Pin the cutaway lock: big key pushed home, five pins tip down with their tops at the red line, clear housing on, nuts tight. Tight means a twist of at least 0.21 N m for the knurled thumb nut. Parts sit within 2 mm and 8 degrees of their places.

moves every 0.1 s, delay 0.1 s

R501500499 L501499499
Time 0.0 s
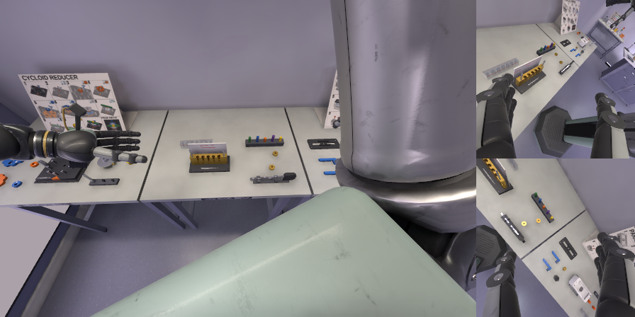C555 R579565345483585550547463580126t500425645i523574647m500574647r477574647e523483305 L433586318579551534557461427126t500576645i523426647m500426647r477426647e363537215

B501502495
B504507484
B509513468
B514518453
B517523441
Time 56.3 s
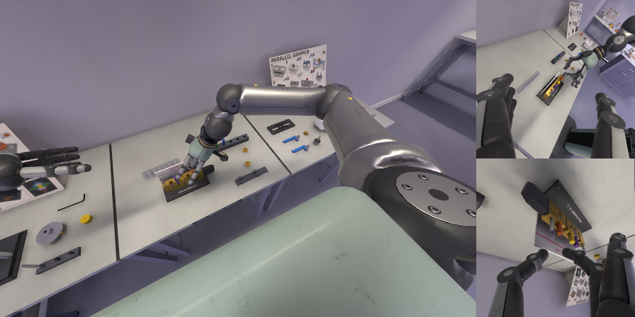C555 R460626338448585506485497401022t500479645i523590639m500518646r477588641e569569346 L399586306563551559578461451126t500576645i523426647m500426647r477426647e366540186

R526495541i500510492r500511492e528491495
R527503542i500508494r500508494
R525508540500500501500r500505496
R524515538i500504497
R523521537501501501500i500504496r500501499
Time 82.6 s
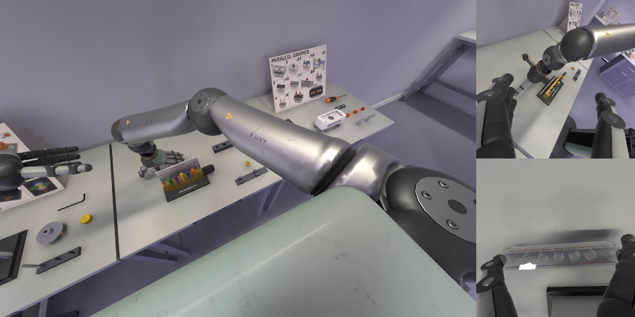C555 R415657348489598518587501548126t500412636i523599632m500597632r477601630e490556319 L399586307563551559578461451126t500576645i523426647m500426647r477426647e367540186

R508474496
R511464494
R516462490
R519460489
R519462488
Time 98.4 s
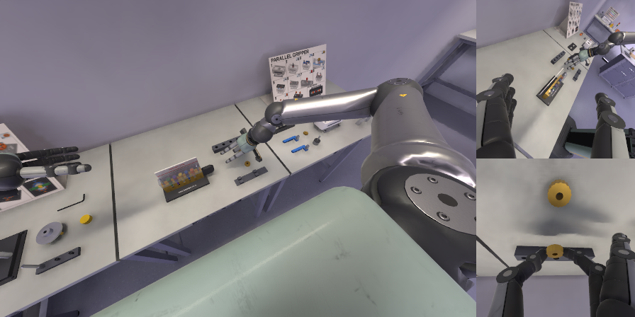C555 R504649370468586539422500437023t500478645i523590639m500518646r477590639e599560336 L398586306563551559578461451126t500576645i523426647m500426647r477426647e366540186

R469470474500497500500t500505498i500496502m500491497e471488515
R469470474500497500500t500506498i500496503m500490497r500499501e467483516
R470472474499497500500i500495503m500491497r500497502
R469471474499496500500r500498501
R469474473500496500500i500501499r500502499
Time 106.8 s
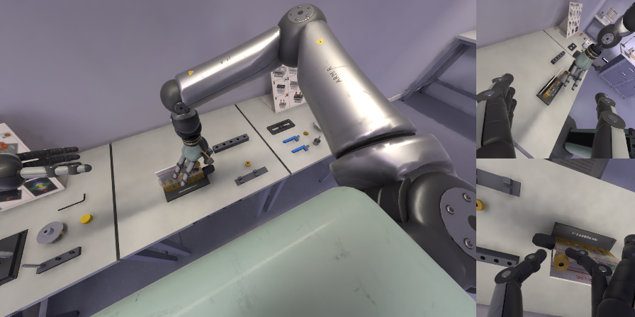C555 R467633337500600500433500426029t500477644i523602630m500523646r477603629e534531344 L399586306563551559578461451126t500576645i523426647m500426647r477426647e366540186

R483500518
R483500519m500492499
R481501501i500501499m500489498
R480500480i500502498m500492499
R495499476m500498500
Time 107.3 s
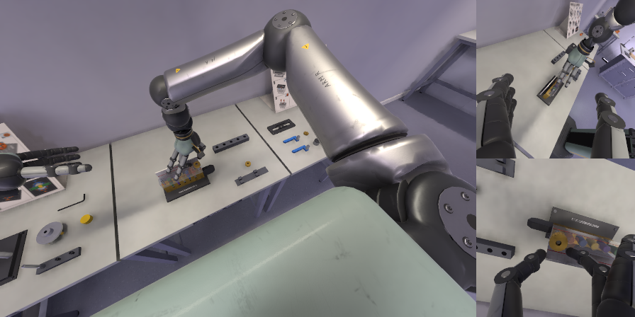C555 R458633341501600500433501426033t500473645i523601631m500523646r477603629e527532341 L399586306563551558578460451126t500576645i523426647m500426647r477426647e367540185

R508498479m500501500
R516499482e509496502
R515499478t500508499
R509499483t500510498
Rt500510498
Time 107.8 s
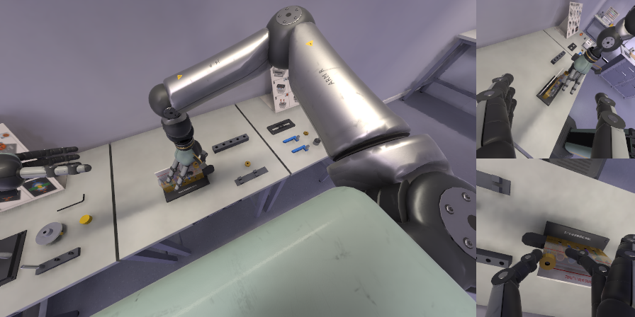C555 R462633331500600500433501426035t500471645i523601631m500523646r477603629e528531342 L399586306563551559578461451126t500576645i523426647m500426647r477426647e366540185

Rt500507499
Rt500505499
R503499502
R513499513t500503500
R521499524t500501500
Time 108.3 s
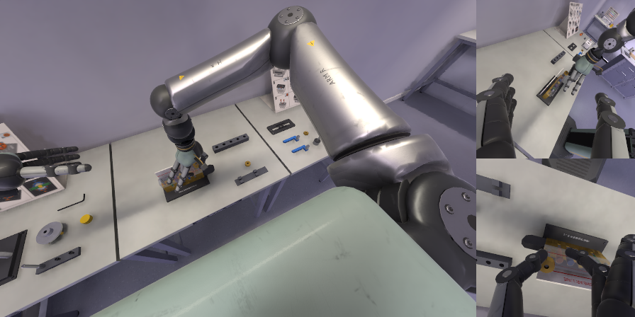C555 R463633331500600500433500426027t500479644i523601631m500523646r477603629e529531342 L399586306563551559578461451126t500576645i523426647m500426647r477426647e366540186

R509499523t500498501
R491499516t500496501
R483499517m500498500
R483500519t500497500m500492499
R481501501t500498500m500489498
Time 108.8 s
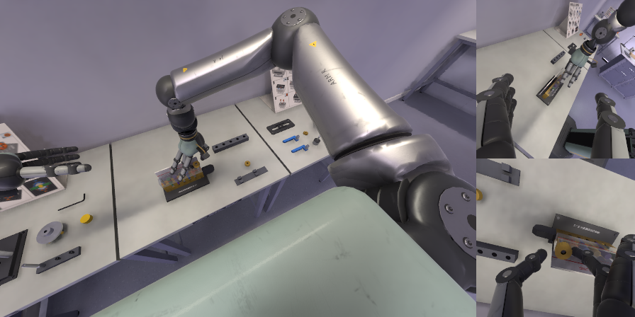C555 R462633342500600500433500426037t500477645i523601631m500531648r477603629e531532344 L398586307563551559578461451126t500576645i523426647m500426647r477426647e366540186

R480500481m500491499
R495499476m500498500
R509499479t500506499m500501500e504497501
R516499482t500506499
R517499480t500508498
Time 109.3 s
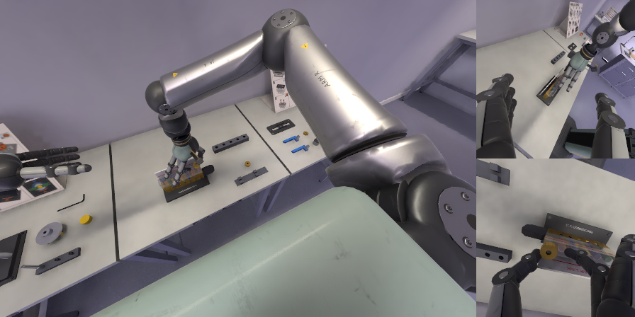C555 R460633335501600501433501426036t500469646i523601631m500522646r477603629e526532341 L399586306563551559578461451126t500576645i523426647m500426647r477426647e366540185

R521499497t500510498
R523499517t500509498
R509500522t500502500
R490500517t500499500
R483500518
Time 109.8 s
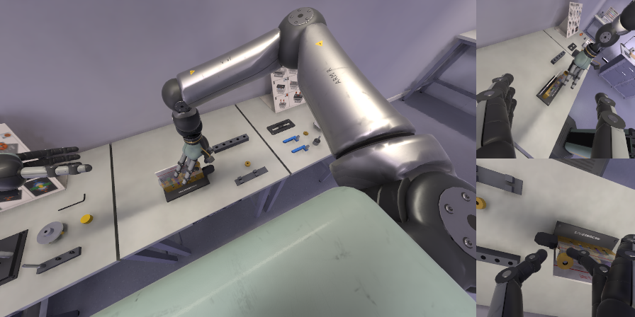C555 R466634338500600499433500426033t500477644i523601631m500528647r477603629e534532344 L399586307563551559578461451126t500576645i523426647m500426647r477426647e366540186

R483500519m500492499
R482501501m500489499
R481500480
R494499476t500499500m500499500e488498495
R508499479
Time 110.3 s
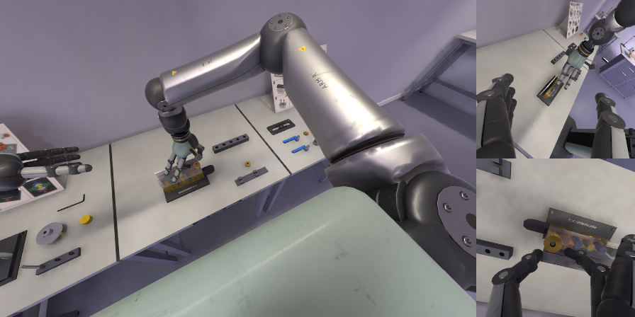C555 R457634338501600500432501426034t500469646i523601631m500520646r477603629e525533341 L399586306563551558578461451126t500576645i523426647m500426647r477426647e366540185

R516499482t500505499
R518499480t500507499m500502500
R521499497t500510499
R524499517t500510498
R509499522t500503500
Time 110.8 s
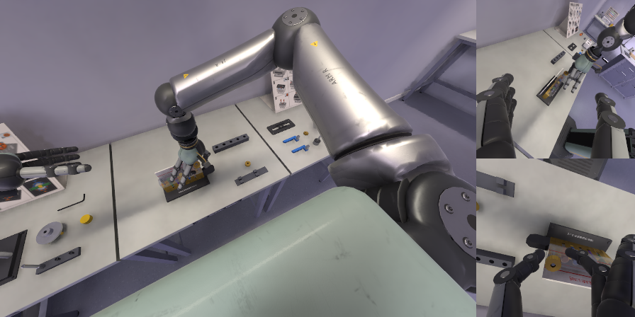C555 R466633334500600501433501426031t500475645i523601631m500523646r477603629e531532343 L399586306563551559578461451126t500576645i523426647m500426647r477426647e366540186

R490500517t500499500
R482500517m500498500
R483500519m500492499
R482500501m500489498
R481500480m500491498e475499491
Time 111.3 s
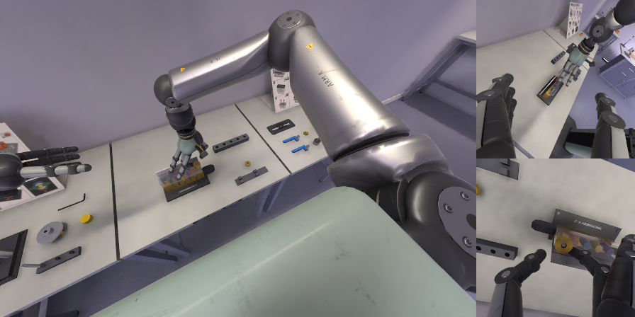C555 R460633343501600500433500426033t500475645i523601631m500526647r477603629e530532343 L399586307563551559578460451126t500576645i523426647m500426647r477426647e367540186

R495499477e488497495
R508498480m500499500e504499501
R516499482t500505499m500502501
R518499479t500507499m500503501
R521499495t500510498m500503501
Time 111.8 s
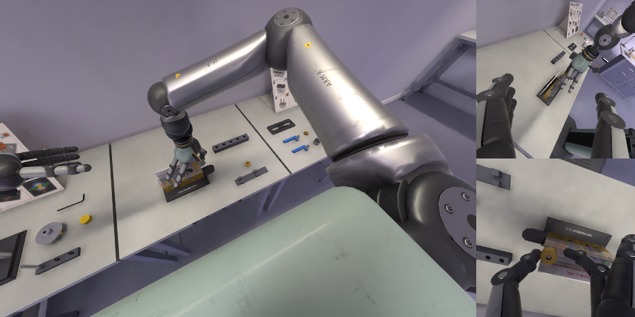C555 R461633333501600501433501426035t500468646i523601631m500521646r477603629e527531341 L399586306563551559578461451126t500576645i523426647m500426647r477426647e366540185

R524499515t500510498
R518499517t500503499
R508499508t500499500
hold
R501499500
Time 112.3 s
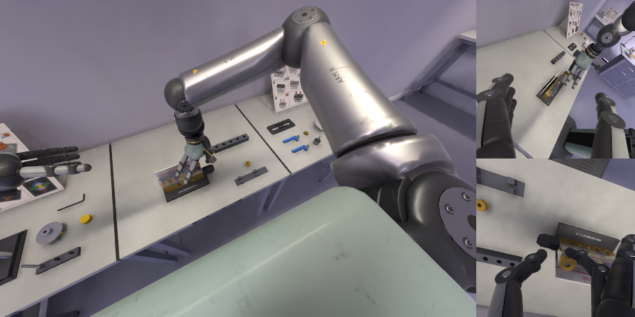C555 R469633337500600500433500426029t500477644i523601630m500523647r477603629e536531344 L399586306563551559578461451126t500576645i523426647m500426647r477426647e366540185

hold
hold
hold
R491500505
R482500510
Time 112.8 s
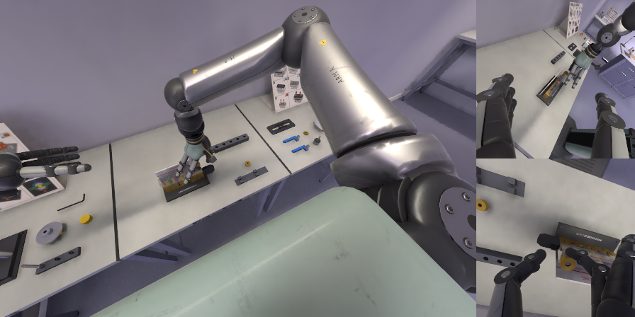C555 R468633338500600500433500426030t500475644i523601630m500523647r477603629e536531344 L399586306563551559578461451126t500576645i523426647m500426647r477426647e366540186

R479499517
R481499521m500494498
R472499511m500492498
R464499498m500490498e475499491
R477499495m500488497
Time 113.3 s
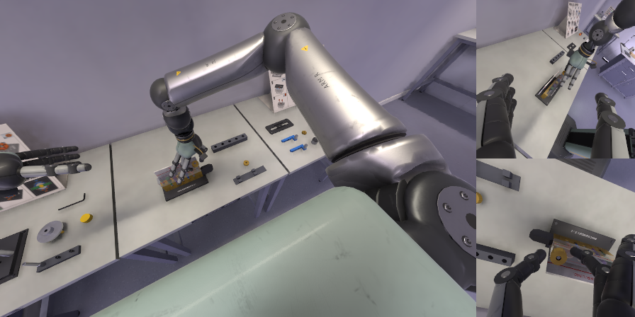C554 R459634339503600497436500423038t500475645i523601630m500531648r477603629e524533344 L398585307563551559578461451126t500576645i523426647m500426647r477426647e364540188

R495498496m500487497
R504498491t500508499m500487497
R510498486t500510499m500487497
R520498497t500511499m500488497
R524498514t500512498m500501500
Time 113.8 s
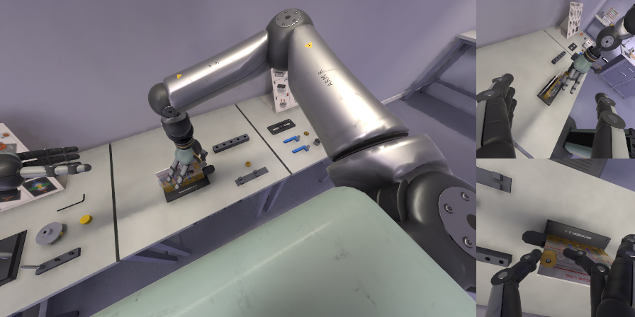C555 R463633332501600500433501425030t500470646i523601630m500518645r477603629e528532341 L399586306563551558578460451126t500576645i523426647m500426647r477426647e367540185

R510498520t500505499m500506502
R491500518t500499500m500507502
R482500520
R483501519m500494499
R481501500m500490498e478500493
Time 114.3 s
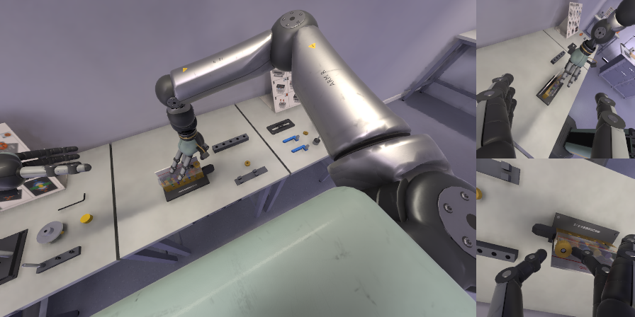C555 R462633343500600500433500426037t500476645i523601630m500531648r477603629e530532344 L398586307563551559578461451126t500576645i523426647m500426647r477426647e366540186

R480500480
R495499476m500497500
R508498479m500499500
R515498481t500507498m500501500
R517499480t500508498
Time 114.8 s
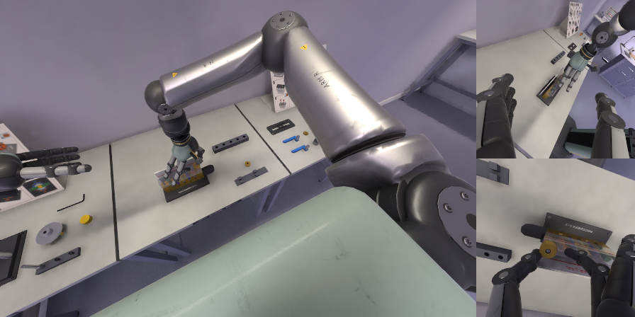C555 R459633336500600501432501426036t500468646i523601630m500522646r477603629e526532341 L399586306563551559578461451126t500576645i523426647m500426647r477426647e366540185

R521499497t500511498
R523499517t500511498
R509500522t500504499
R491500518t500499500e489500497
R483499518e482499495
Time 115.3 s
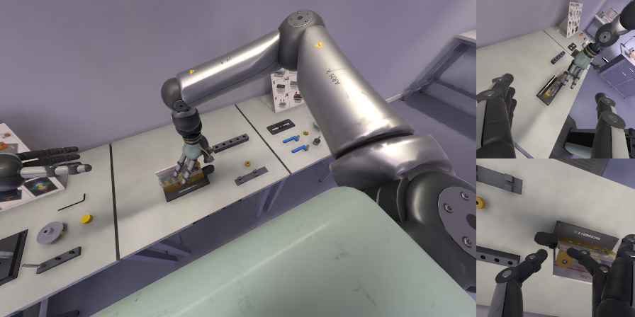C555 R466633338500600499433500426033t500478644i523601630m500529647r477603629e534533344 L399586307563551559578461451126t500576645i523426647m500426647r477426647e366540186

R483500518m500491499e483500495
R481501500m500489499
R480500480m500493499
R494498476
R508498479m500501500
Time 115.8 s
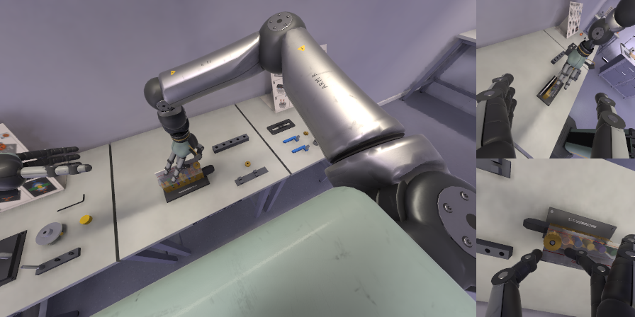C555 R457633338501600500432501426037t500467646i523601630m500521646r477603629e524533340 L399586306563551558578461451126t500576645i523426647m500426647r477426647e366540185

R516499481t500507499
R518500480t500508499m500502500
R522499496t500511498
R525498516t500511498
R519499518t500503499
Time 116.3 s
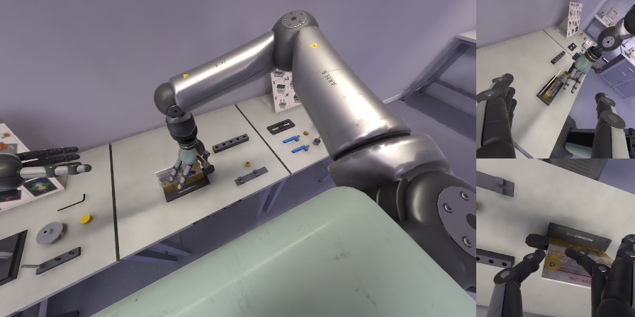C555 R466633334500600501433501426030t500475645i523601630m500523646r477603629e531533344 L399586306563551559578461451126t500576645i523426647m500426647r477426647e366540186

Rt500499500
hold
hold
Rt500498501
Rm500500501
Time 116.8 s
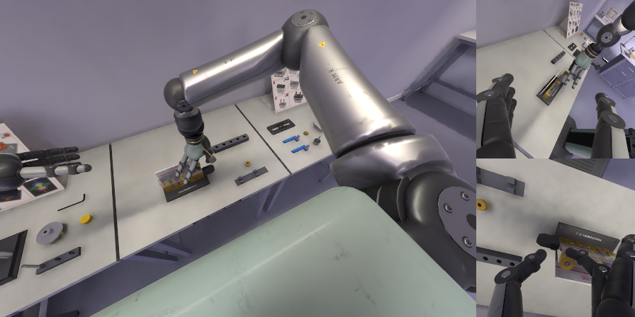C555 R468633337500600500433500426030t500476644i523601630m500523646r477603629e536533345 L399586306563551559578461451126t500576645i523426647m500426647r477426647e366540186

R500499500500496500500
R496498500500488500500e492495497
R493498500500483500500e490493496
R492497500500482500500m500501500e490494496
R492497500500482500500
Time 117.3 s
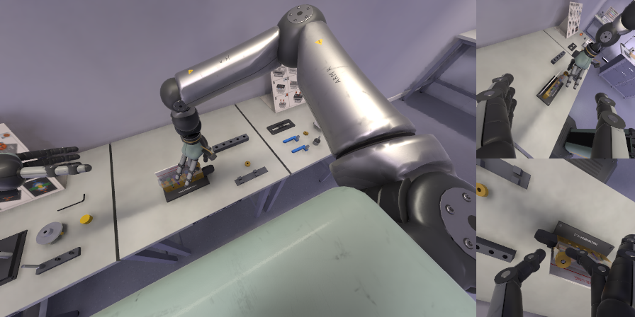C555 R466633337501600500448500415031t500475645i523601630m500524647r477603629e533531343 L399586306563551559578461451126t500576645i523426647m500426647r477426647e366540186

R493497500500482500500
R494497500500482500500
R495497500500483501500
R496498499500487501500m500499500
R498499499501493500500
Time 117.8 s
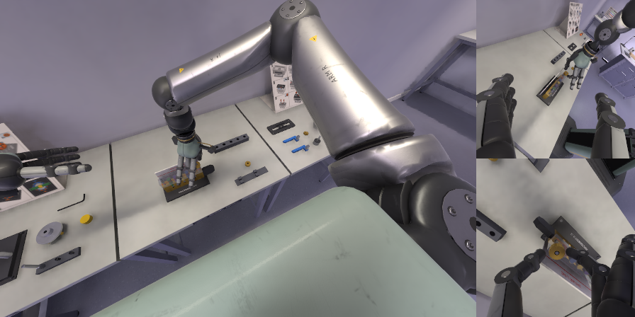C555 R462631338500600500478500402032t500475645i523601630m500524647r477603629e529528342 L399586306563551559578461451126t500576645i523426647m500426647r477426647e366540186

hold
R501499500500499500500
hold
R501499500
hold
Rt500500499
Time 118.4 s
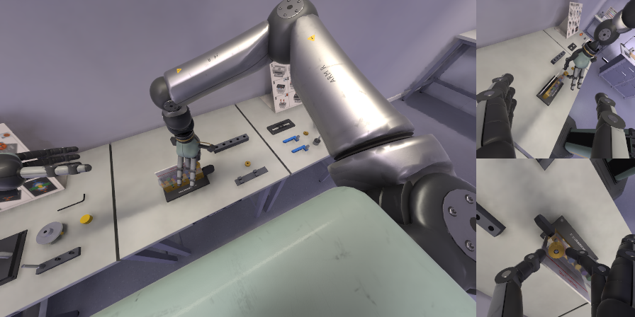C555 R461631338501600500482501402030t500476645i523601630m500523647r477603629e528528341 L399586306563551559578461451126t500576645i523426647m500426647r477426647e366540186

hold
R501499499
R501498498t500499500
hold
R501499499
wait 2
Rt500501501i500501499m500497500
Rt500504501m500494500
hold
Rt500505500m500494500
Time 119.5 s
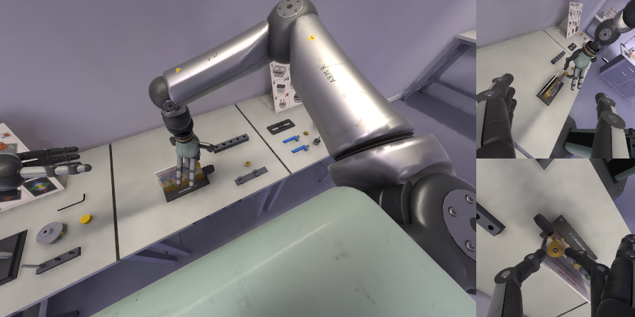C555 R461631337501600500482501402028t500476645i523601631m500521647r477603629e528528341 L399586306563551559578461451126t500576645i523426647m500426647r477426647e366540186

Rt500506500i500502498m500499500
Rt500506499m500499499
Rt500505498m500490496
Rt500505498i500501499m500488496r500497502
R502500499500501500500i500499500r500496503
R502501499500506500500r500496504
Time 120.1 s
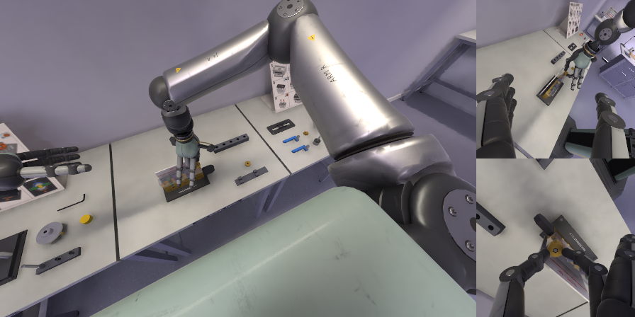C555 R461631337501600500482500402017t500482645i523600632m500516646r477602630e528528341 L399586306563551559578461451126t500576645i523426647m500426647r477426647e366540186

R502503500500512500500t500504499m500492498r500497503
R502504501500515500500t500505498i500502499m500491497r500496503
R502505501500516500500i500502498m500490496r500497502
R502505500500516500500t500506498m500488496r500498501
R502505501500515500500i500500499m500487495r500497502e497504500
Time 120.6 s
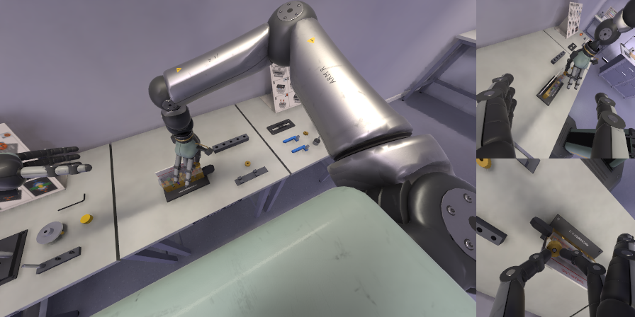C555 R461631338501600500463500407011t500485643i523597634m500514645r477596635e528530342 L399586307563551559578461451126t500576645i523426647m500426647r477426647e366540186

R502505501500515500500t500506498i500496503m500486495
R502505500500514500500t500507498i500495504m500485494r500497502
R502505500500509500500t500508497i500496503m500484493
Ri500496503m500483493r500498502
Rt500509496m500481492r500498502
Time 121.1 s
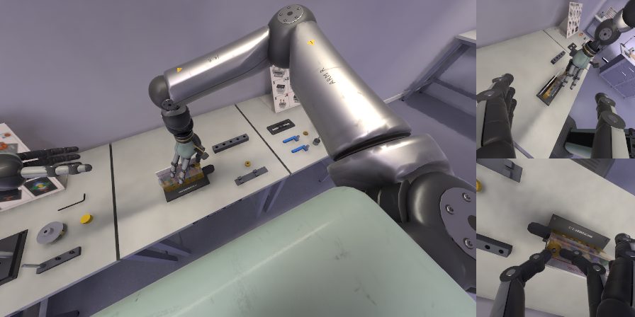C555 R461631338501600500442501419011t500485643i523593637m500513645r477592637e529530342 L399586307563551559578461451126t500576645i523426647m500426647r477426647e366540186

hold
R502505500500502500500t500511496i500498501m500479491
R502505500500507500500t500512495i500498501m500478490
R502505500500513500500t500513495i500498501m500477489
R502505500500516500500
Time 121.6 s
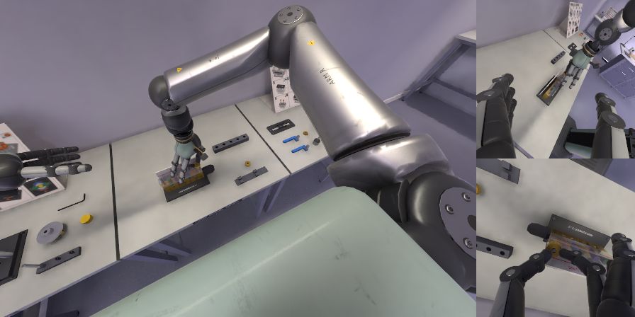C555 R461631338500600501438501422011t500485643i523589639m500513645r477591639e529531343 L399586307563551559578461451126t500576645i523426647m500426647r477426647e366540186

R502505500500516500500t500514494i500498501m500475488r500499500
R502505500500510500500t500515494i500497501m500474487r500499501
Rt500516493i500497502m500473486r500498501
Rt500517493m500472485r500497502
Rt500518492i500498501m500471484r500499500
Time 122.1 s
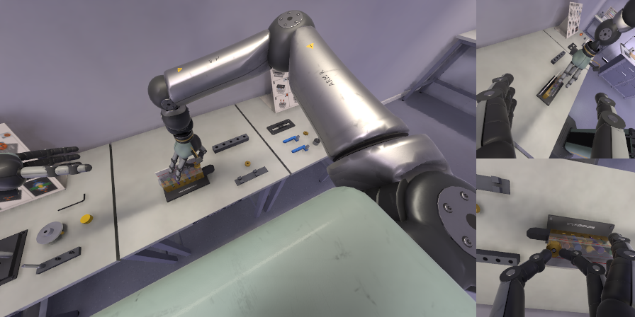C555 R461631338500600501423501436011t500485643i523586641m500513645r477590639e529532343 L399586307563551559578461451126t500576645i523426647m500426647r477426647e366540186

R502505500499502500500i500498501m500470483r500498501
R502505500499506500500t500519491i500498501m500469482r500498501
R502505500500511500500t500520490i500498501m500468481r500496502
R502505500500514500500e498499499
R502505500500514500500t500521490i500498501m500466480r500496502e497495498
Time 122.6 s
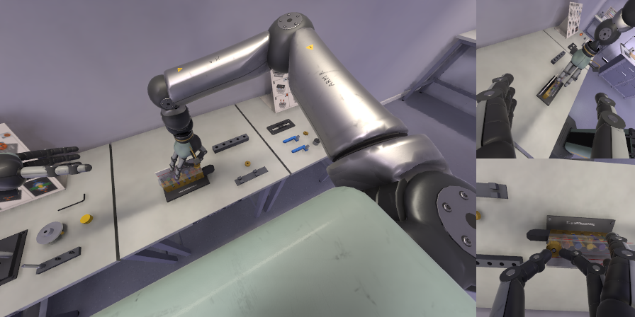C555 R461631338501600501417501444011t500485643i523583642m500513645r477585642e529533343 L399586307563551559578461451126t500576645i523426647m500426647r477426647e366540186

R502505500500509500500t500522489i500498501m500465479r500496502e496497498
Rt500523489i500498501m500464478
Rt500523488i500497501m500463477r500497501
Rt500524488m500462476r500497501
R502504499i500498501r500498501
R502501499t500517492i500505498m500472484r500503498
R502498499t500502499i500512493m500493496r500514492
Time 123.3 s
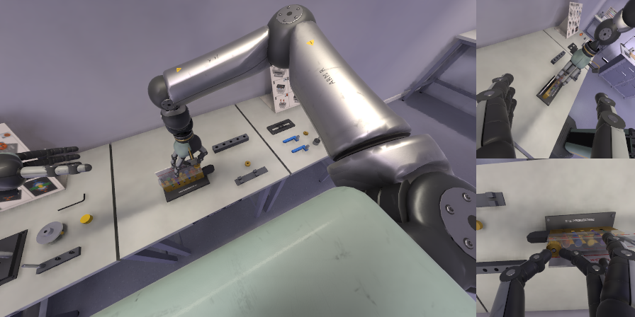C555 R461631338501600501412501453010t500485643i523579644m500513645r477580644e528530342 L399586307563551559578461451126t500576645i523426647m500426647r477426647e366540186

Rt500492502i500516490m500509501r500520488
Rt500489502i500514491m500512501r500516490
R502498499t500488502i500510493m500514502r500511492
Ri500507495m500507501
Rt500497500i500506495m500502500r500503497
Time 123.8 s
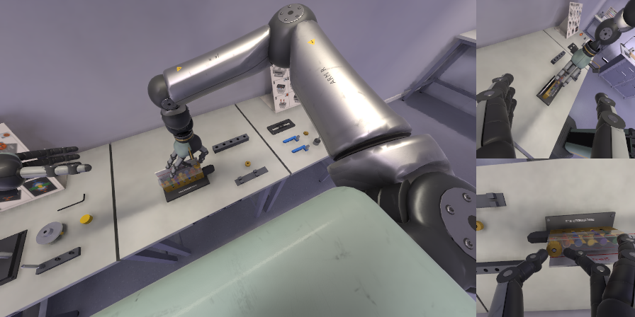C555 R461630337501600501412501453027t500477645i523597634m500522646r477599632e529530342 L399586306563551559578461451126t500576645i523426647m500426647r477426647e366540186

Rm500499500
R501500500500499500500t500501500r500501499
R502500499500493500500
R502499499500486500500r500503498
R501499499500483501500r500503497
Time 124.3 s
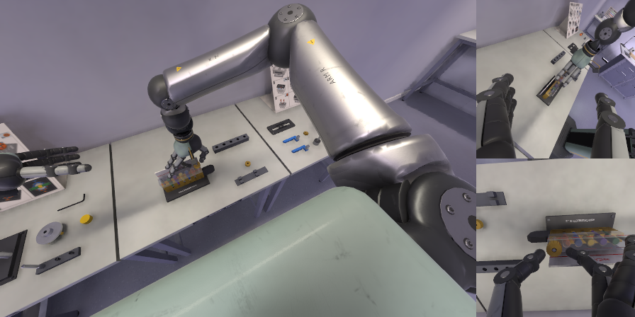C555 R461631337501600500414501450032t500474645i523602629m500524646r477600632e529530342 L399586306563551559578461451126t500576645i523426647m500426647r477426647e366540185

R501500499500483501500r500502498
R502500500500483500500
R502500500500483500500
R501500499500483500500
R502500499500484500500e496494497
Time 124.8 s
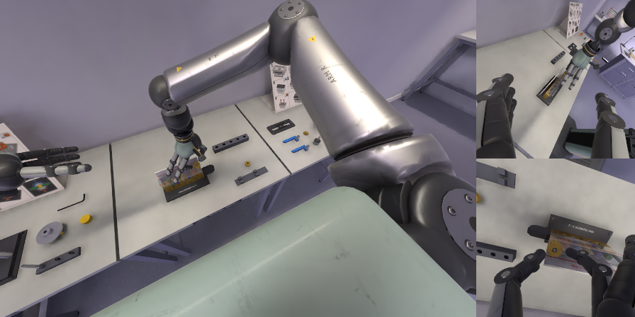C555 R461631337500600500434501425031t500475645i523603629m500524646r477603629e529528341 L399586306563551559578461451126t500576645i523426647m500426647r477426647e366540186

R502499500500483500500
R502499500500483500500
R501500499500483500500
R502500499500484500500
R502500500500484500500
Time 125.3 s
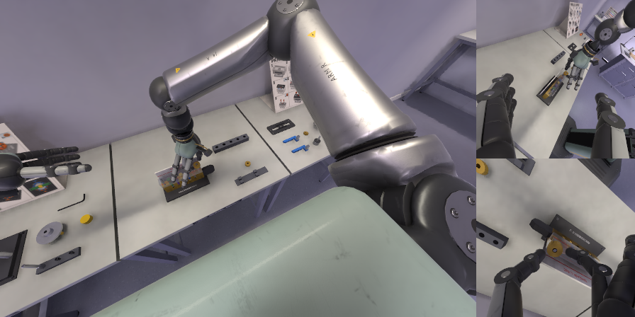C555 R461631337501600500462501408031t500475645i523603629m500524646r477603629e527526340 L399586306563551559578461451126t500576645i523426647m500426647r477426647e366540186

R501499500500486501500
R501499499500491501500
R502500499500496500500
hold
hold
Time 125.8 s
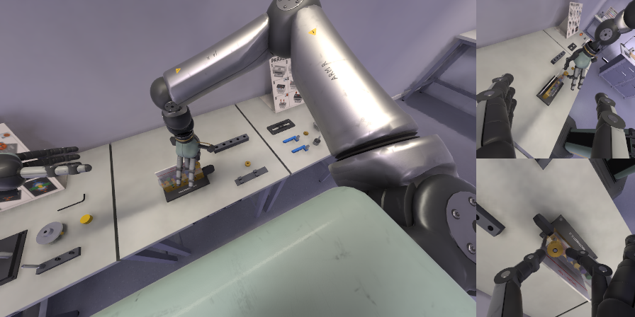C555 R461631337500600500482500402031t500475645i523603629m500524646r477603629e527525340 L399586306563551559578461451126t500576645i523426647m500426647r477426647e366540186

R501499499500500500500
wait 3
Rt500503500m500497500
Rt500505500m500495500
hold
Rt500505500m500495500
Rt500505500m500495500
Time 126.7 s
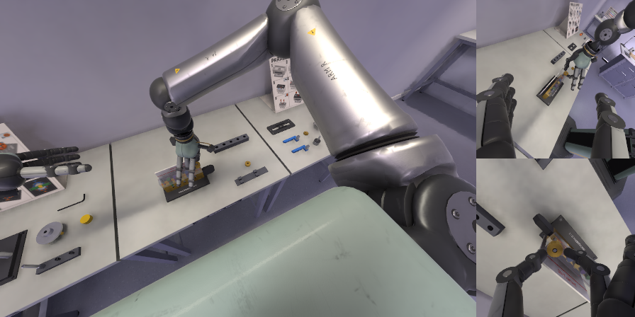C555 R461631337501600500482500402024t500478645i523603629m500520646r477603629e527525340 L399586306563551559578461451126t500576645i523426647m500426647r477426647e366540186

Rt500505500m500495500
Rt500501500m500499500
Rt500505498i500498502m500492497r500498502
R502501500500503500500t500507498i500497503m500490497r500496503
R502502500500509500500i500496503r500496504
R502503500500514500500t500506498i500495504m500491497
